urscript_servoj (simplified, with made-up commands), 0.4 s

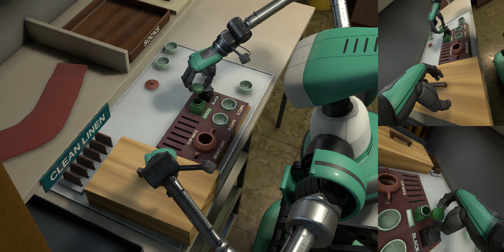R joints -5 135 34 122 110 -26 21, 533 -96 916, 12 9 -99, 76 63 15, 33, tips 15 22 124, 23 70 125, 6 70 125, -10 41 57, -22 41 52. L joints 139 85 -95 110 123 -81 -34, 466 293 957, 0 0 -100, -43 90 0, 62, tips 15 -8 124, 24 -85 126, 6 -85 125, -10 -40 66, -21 -40 59. Torso joints 102. Base. Camera 202 840 1866, 24 -61 -76, -93 -36 0
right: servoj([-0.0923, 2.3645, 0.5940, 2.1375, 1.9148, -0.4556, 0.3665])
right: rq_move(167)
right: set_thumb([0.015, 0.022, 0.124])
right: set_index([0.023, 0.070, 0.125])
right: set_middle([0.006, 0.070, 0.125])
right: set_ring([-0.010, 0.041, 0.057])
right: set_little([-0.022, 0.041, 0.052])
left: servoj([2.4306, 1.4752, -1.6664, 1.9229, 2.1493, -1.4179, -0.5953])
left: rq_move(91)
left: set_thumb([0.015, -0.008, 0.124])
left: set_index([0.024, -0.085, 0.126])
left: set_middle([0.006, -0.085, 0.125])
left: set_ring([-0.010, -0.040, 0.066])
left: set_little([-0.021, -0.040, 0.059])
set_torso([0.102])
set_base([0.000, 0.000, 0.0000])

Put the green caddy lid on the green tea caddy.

right: servoj([-0.1038, 2.3993, 0.6099, 2.2137, 1.6823, -0.3955, 0.6421])
right: rq_move(205)
right: set_thumb([0.015, 0.033, 0.122])
right: set_index([0.023, 0.066, 0.124])
right: set_middle([0.006, 0.064, 0.123])
right: set_ring([-0.010, 0.043, 0.056])
right: set_little([-0.021, 0.042, 0.051])
left: servoj([2.4322, 1.4750, -1.6650, 1.9235, 2.1497, -1.4187, -0.5938])
